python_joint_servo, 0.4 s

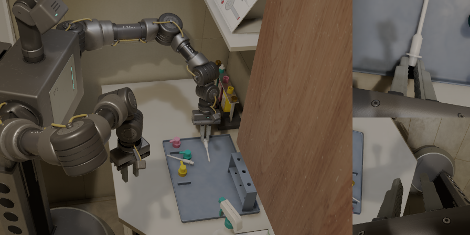R joints 127 32 -109 132 -70 24 52, 401 -204 275, 0 0 -100, -68 -73 0, 28. L joints 87 36 -113 79 -51 10 63, 602 263 23, 8 -28 -96, -96 -29 0, 11. Torso joints 775. Base. Camera 619 -1077 1327, -8 74 -67, 99 16 6
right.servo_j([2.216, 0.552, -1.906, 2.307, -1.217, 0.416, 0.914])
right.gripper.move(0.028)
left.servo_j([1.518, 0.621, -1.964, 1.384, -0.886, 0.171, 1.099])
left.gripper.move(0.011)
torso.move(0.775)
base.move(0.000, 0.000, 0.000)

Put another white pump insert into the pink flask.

right.servo_j([2.219, 0.552, -1.905, 2.306, -1.217, 0.420, 0.913])
left.servo_j([1.745, 0.652, -2.025, 1.556, -1.042, 0.045, 1.046])
left.gripper.move(0.007)
torso.move(0.774)
